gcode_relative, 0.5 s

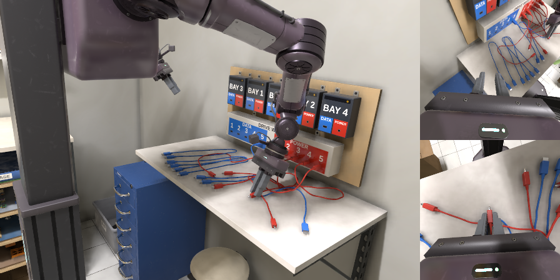R 428 -161 20, -39 8 -92, 21 98 0, 12. L 450 358 240, 44 -43 -79, -71 -71 0, 23. Base. Camera -198 -737 453, 58 75 -31, 80 -59 5

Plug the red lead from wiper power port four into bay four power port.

T1 G91 G1 X-5.7 Y-0.2 Z12.3 A-0.1 B0.1 C-1.5 S0.0
